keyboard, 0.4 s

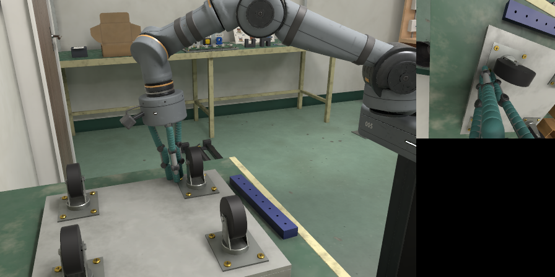R -87 390 783, 11 99 -3, 97 -11 -22, 14. Base. Camera 1215, -1 36 93, 100 2 0

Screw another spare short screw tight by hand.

> e2 z15
